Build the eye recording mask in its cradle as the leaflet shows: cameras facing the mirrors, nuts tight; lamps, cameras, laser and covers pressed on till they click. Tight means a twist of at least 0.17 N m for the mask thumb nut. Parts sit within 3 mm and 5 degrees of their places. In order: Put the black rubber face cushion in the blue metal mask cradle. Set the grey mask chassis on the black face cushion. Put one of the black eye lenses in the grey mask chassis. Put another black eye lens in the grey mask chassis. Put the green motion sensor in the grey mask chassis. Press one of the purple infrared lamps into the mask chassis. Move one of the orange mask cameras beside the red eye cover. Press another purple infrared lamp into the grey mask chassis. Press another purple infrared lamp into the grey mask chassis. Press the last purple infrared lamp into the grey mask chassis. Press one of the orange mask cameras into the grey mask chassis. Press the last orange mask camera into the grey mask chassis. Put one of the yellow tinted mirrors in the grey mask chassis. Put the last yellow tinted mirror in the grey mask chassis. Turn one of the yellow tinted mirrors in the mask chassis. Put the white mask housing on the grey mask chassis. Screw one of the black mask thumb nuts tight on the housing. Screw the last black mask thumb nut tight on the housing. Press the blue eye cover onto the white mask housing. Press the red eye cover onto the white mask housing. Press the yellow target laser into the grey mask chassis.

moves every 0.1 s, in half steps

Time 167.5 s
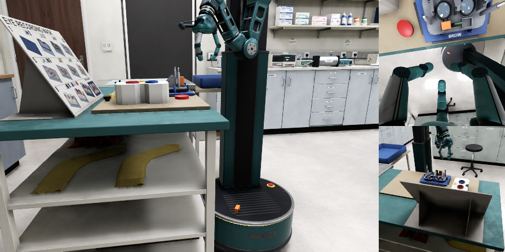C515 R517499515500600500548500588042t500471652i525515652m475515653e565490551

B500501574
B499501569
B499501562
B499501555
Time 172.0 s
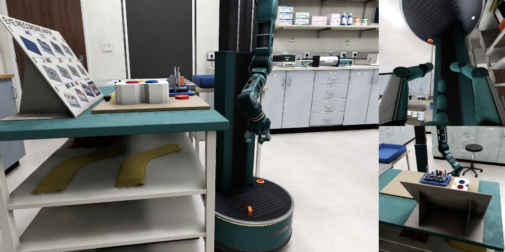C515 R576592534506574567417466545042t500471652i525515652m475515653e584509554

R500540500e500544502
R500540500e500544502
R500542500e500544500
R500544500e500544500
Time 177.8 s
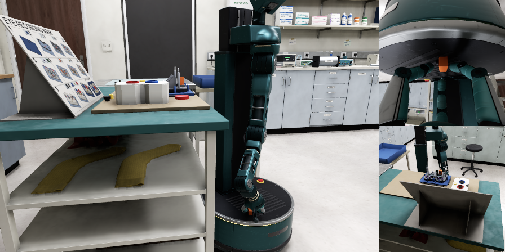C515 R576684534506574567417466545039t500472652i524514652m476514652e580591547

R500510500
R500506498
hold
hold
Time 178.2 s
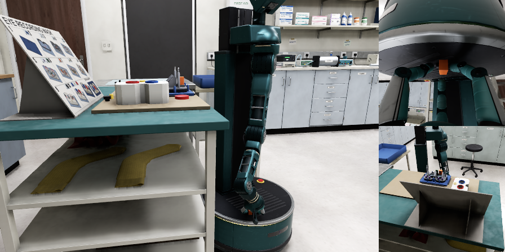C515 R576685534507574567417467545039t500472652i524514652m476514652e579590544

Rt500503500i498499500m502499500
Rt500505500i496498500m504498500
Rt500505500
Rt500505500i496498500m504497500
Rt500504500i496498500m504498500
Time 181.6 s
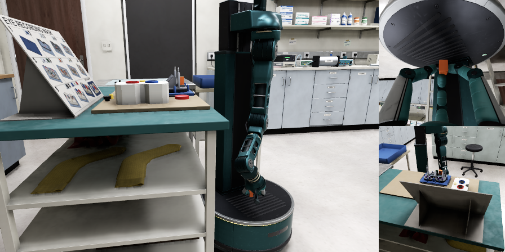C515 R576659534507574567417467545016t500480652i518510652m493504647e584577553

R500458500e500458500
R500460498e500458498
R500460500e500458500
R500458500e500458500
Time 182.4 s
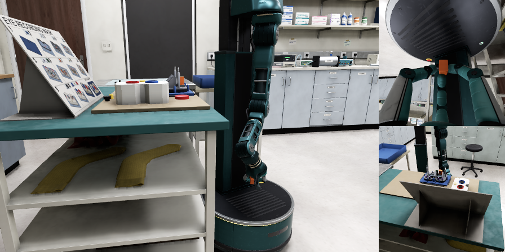C515 R576642534507574567417467545016t500480652i518510652m493504647e584559553

R500458500e500458502
R500458500e500458502
R500458500e500458500
R500458500e500458500
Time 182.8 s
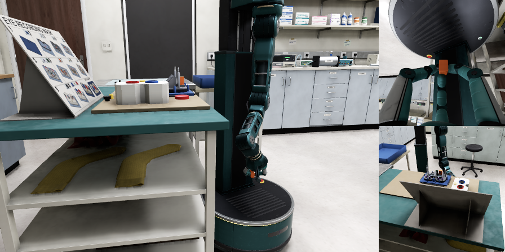C515 R576633534507574567417467545016t500480652i518510652m493504647e584551553

R500458500e500458500
R500460500e500458500
R500460500e500458500
R500458498e500458500
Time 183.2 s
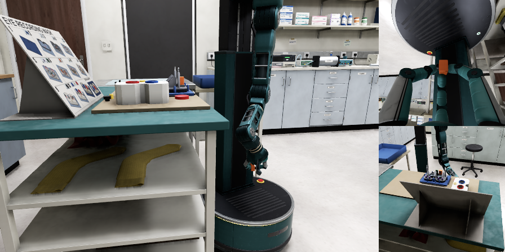C515 R576624534507574567417467545016t500480652i518510652m493504647e584542553

R500458500e500458500
R500460500e500458500
R500460500e500458500
R500460500e500458500
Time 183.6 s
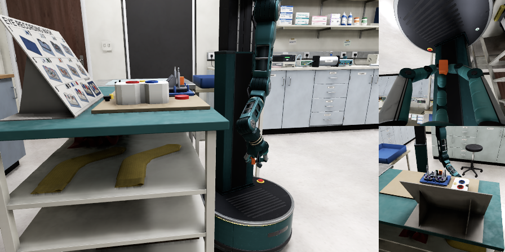C515 R576616534507574567417467545016t500480652i518510652m493504647e584533553

R500456500e500458502
R500458500e500458502
R500460500e500458500
R500460500e500458500
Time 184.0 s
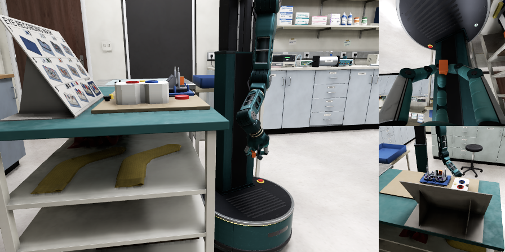C515 R576607534507574567417467545016t500480652i518510652m493504647e584525553

R500460500e500458500
R500460500e500458500
R500460500e500458500
R500458500e500458500
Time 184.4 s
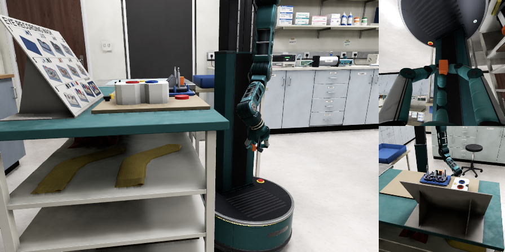C515 R576598534507574567417467545016t500480652i518510652m493504647e584516553

R500458500i489492494e500458502
R500456500i489492494e500458502
R500458500i489492494e500458500
R500460500i489492494e500458500
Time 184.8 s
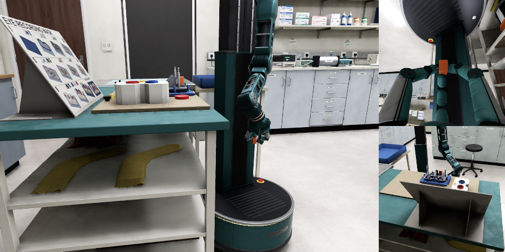C515 R576590534507574567417467545016t500480652i518510652m493504647e584507553

R500460500i489492494e500458500
R500458500i489492494e500458500
R500460500i489492494e500458500
R500466500i489492494e497458496
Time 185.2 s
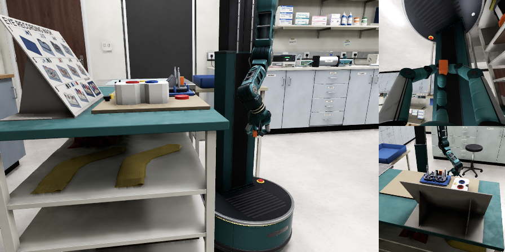C515 R576581534507574567417467545016t500480652i518510652m493504647e584498553

R500472500i489492494e497458492
R500480500i489492494e497470496
R500486500i489492494e500484500
R500492500i489492494e500494502
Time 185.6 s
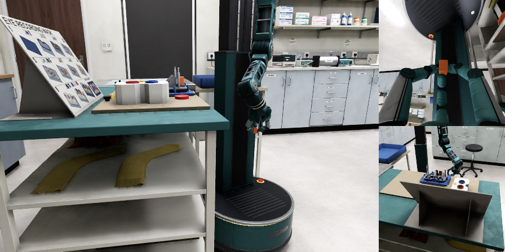C515 R576578534507574567417467545016t500480652i518510652m493504647e583492552

Ri489492494
R500498500i489492494
Ri489492494
Ri489492494
Ri489492494
R492488489495502505500i489492494
R482472476488504512500i489492494
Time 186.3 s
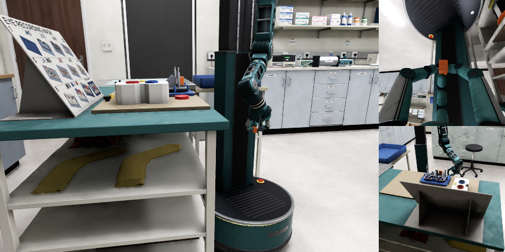C515 R575577533506575566418467546016t500480652i518510652m493504647e583492552

R470452462481508521500i489492494
R460436447475510526500i489492494
R453428440470512529500i489492494
R451426438468512529500i489492494
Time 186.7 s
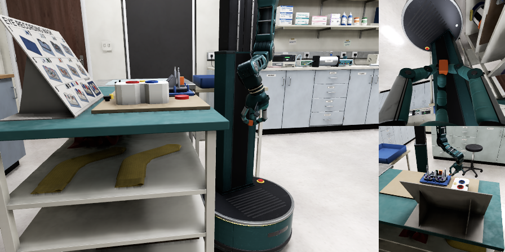C515 R567565523497586552427462558016t500480652i518510652m493504647e587493559

R451426438468514527500i489492494
R452426436468514527500i489492494
R453428438468514527500i489492494
R453428438467514525500i489491494
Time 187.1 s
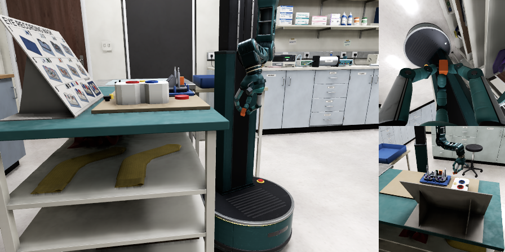C515 R557550509483594531441465573016t500480652i518510652m493504647e588493562

R449428439465514523500i489491494
R447430439465514523500i489491494
R443432442465514521500i489491494
R439432444463514522500i489491494
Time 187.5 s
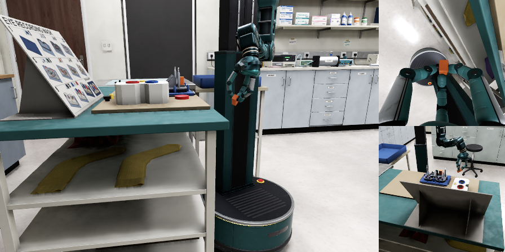C515 R545535496470595510455477586016t500480652i518510652m493504647e587493560

R435434445460514520500i490491494
R432438447460514518500i490491494
R430440450462514518500i490491494
R428440450462514518500i490491494
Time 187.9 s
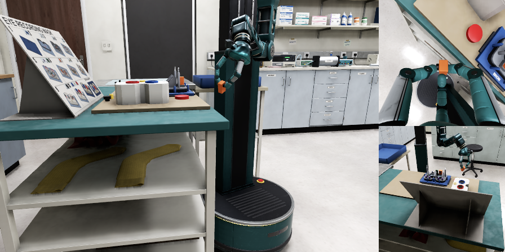C515 R531522484457590488466497594016t500480652i518510652m493504647e586492558

R426448450458514516500i490491494
R424460450458512514500i490491494
R425482454460510514500i490491494
R425504458462510514500i490491494
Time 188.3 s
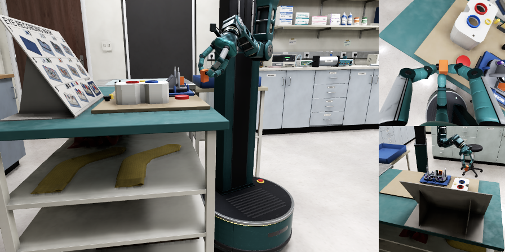C515 R514513473446578467474522594016t500480652i518510652m493504647e582492556

R437528471469508509500i490491494
R450542479477506507500i490491494
R472548490486502504500i490491494
R490548497494502503500i490491494
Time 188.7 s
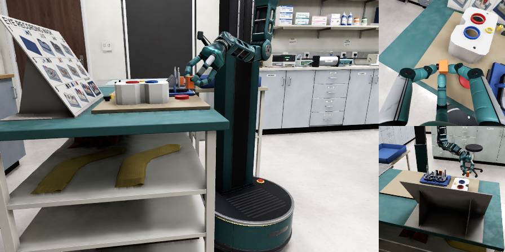C515 R503520468441568457477536590016t500480652i518510652m493504647e581492555

R500534500i490491494
Ri490491494
Ri490491494
Ri490491494
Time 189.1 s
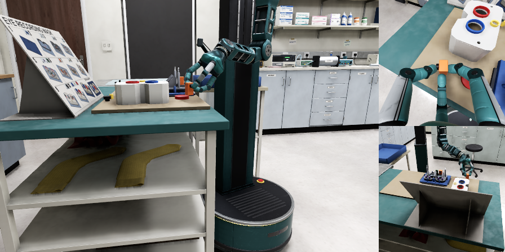C515 R503524468440568457477537590016t500480652i518510652m493504647e581492555

R500502500i490491494
R500510500500498500500i490491494
R500522500502496500500i490491495
R502526500502496500500i490491495
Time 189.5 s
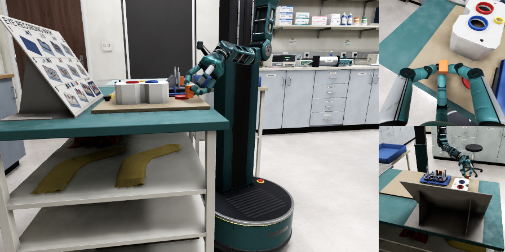C515 R503527468441568456475536590016t500480652i518510652m493504647e581492555

R500522500i490491495
R500514500500498500500i490491494
Ri490491494
Ri490491494
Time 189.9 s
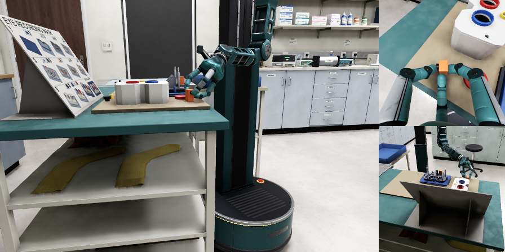C515 R503529468442568456474536590016t500480652i518510652m493504647e580492555

Ri490491494
Rt500508496i491492495
Rt500504499i496496498
Rt500499500i501500500
Rt500499500m499501500
Rt500498500i501501500m498501500
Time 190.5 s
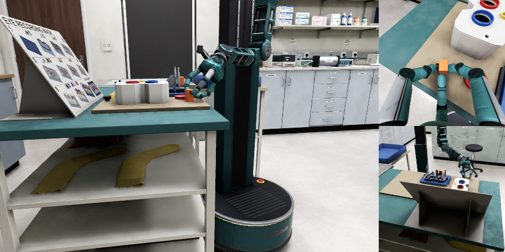C515 R503529468442568456474536590018t500478652i519511652m493504647e580492555

Ri501501500m497502501
Rt500499500
Rm499501500
hold
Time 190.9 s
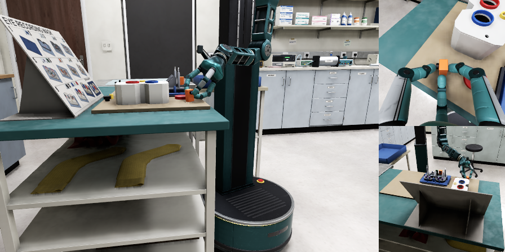C515 R503529468442568456474536590022t500477652i520512652m491505647e580492555

Rm496502501
Rt500499500m493504503
Rm491505504
Rm492504504
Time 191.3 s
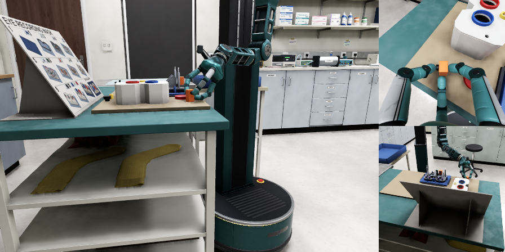C515 R503529468442568456474536590026t500476652i521512652m486508649e580492555

Rm494504503
Rm494504503
Rt500497500i503502500m491505502
Rm489506502
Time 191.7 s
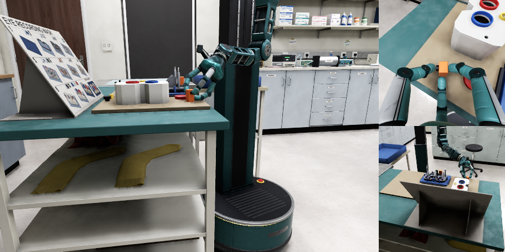C515 R503529468441568456474536590030t500475652i522512652m483510651e580492554

R502502502m488507502
R502502502m488507503
Rm488507503
R504504501m488507503
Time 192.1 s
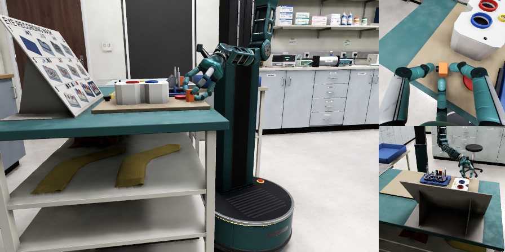C515 R503528468441568456474536590036t500473652i523514652m479512652e580492554

R507500503m488507503
R509492507m488507503
R509482507
R505468505m493504501
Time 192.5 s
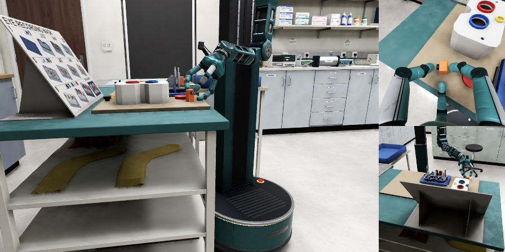C515 R504526469442568456474536590044t500473652i523514652m468518655e581492555

R500462500502498500500m502499499
R497468496511494494500m507496498
R493476495525486490500m508495498
R489482494542474482500
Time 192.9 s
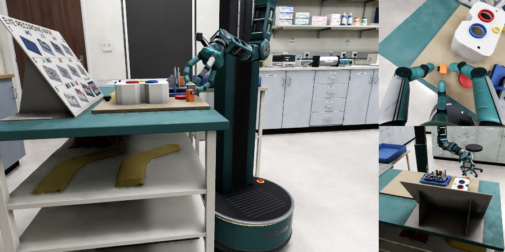C515 R504520469448576461469526591040t500473652i524514652m474515653e578491553

R486486490553462474500
R482488488560452467500m502499500
R482490490559448463500
R484490490551450462500
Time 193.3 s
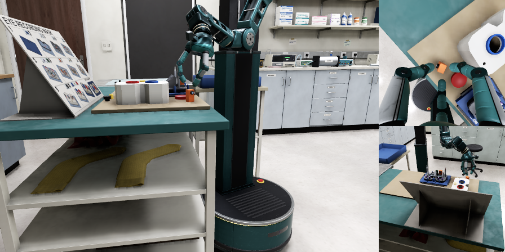C515 R501518467478596484442501581038t500473652i524514652m476514653e556481535

R487492492541454464500
R491492495528464470500
R495494497519476477500
R500498500508488489500
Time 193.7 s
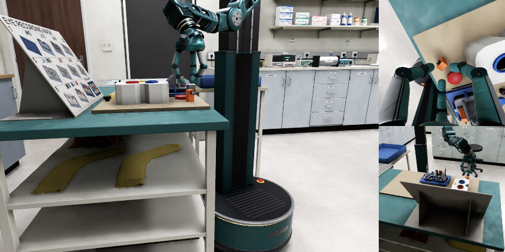C515 R500517466500600500425500566038t500473652i524514652m476514653e539463521

hold
R502500500500500500500
R500500500
hold
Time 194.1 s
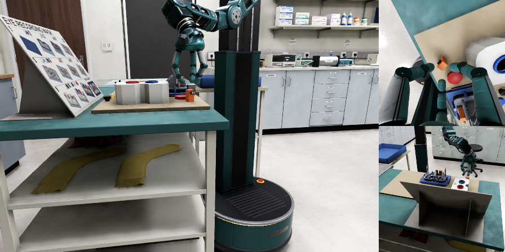C515 R500517466500600500424500566038t500473652i524514652m476514653e538462520

R500504500
R502524500
R502544500502500500500
R502546500
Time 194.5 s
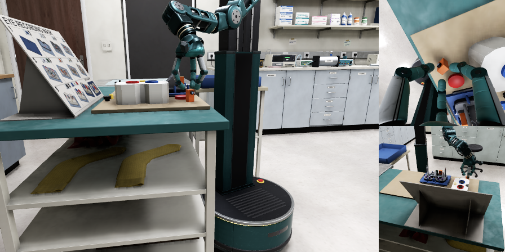C515 R501523467500600501424500566038t500473652i524514652m476514653e538461520

R500534498
R500520500
hold
hold
Rt500503500i498499500m503498500
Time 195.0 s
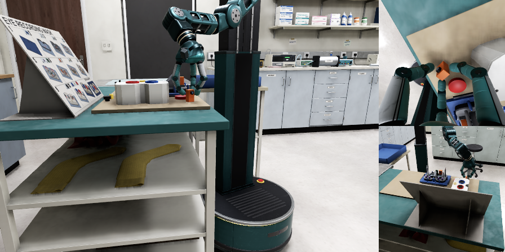C515 R500527466500600501424500566038t500473652i524514652m476514653e537461520

Rt500508500i493496500m507496500
Rt500511500i490494500m510494500
Rt500502499i498499499m503498499
Rt500506497i492495496m509495495
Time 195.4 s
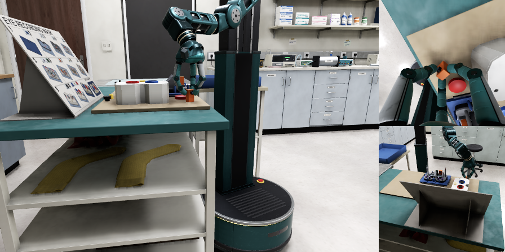C515 R501526466500600501425500566026t500480653i519511653m481511654e537461520

Rt500512493i485492491m516491490
Rt500515493i482489490m519489489
hold
hold
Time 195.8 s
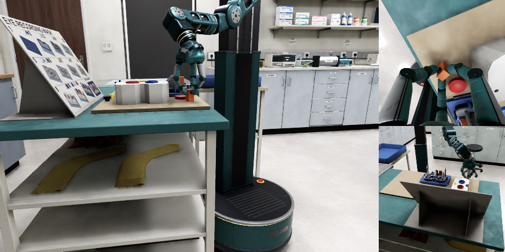C515 R501527466500600501425500566023t500481651i518510651m482510652e537461520

R507484509500506500500
R515470520500514500500
R526464539500526500500
R534464554500534500500
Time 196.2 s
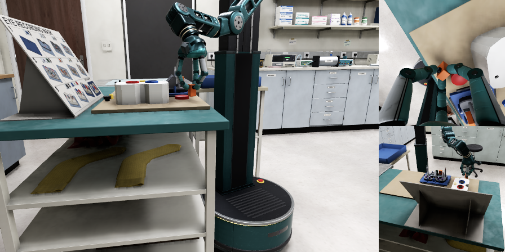C515 R503522470500600501431500573023t500481651i518510651m482510652e542468525

R544462568500542500500
R554456577500550500500
R559452586500556500500
R564446592502560500500
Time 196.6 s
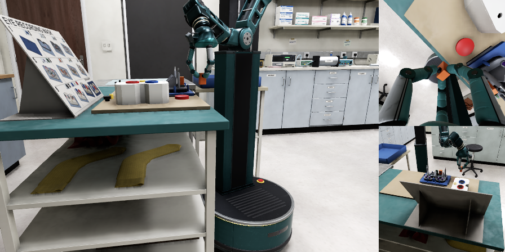C515 R514513486500600500460500592023t500481651i518510651m482510652e555482538

R564446594502560500500
R559450588502558500500
R551458575502550500500
R537468557502538500500
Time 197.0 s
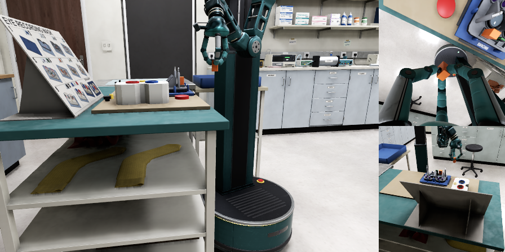C515 R526502504499600500499500600023t500481651i518510651m482510652e567489548

R524480537502524498500
R510490517502512498500
hold
hold
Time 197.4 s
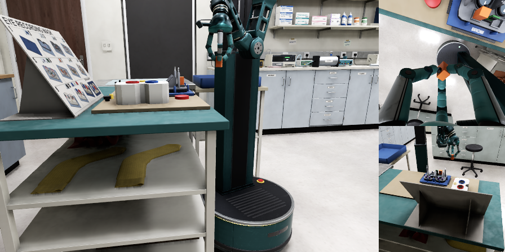C515 R529499509500600500510500599023t500481651i518510651m482510652e569490550

hold
B500500499
B502500494
B506500486
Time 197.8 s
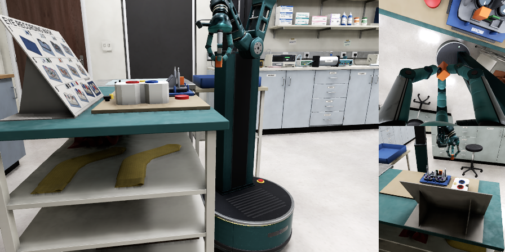C515 R529499509500600501510499599023t500481651i518510651m482510652e569490550

B510500476
B513500467
R500502498 B516499458
B519499450
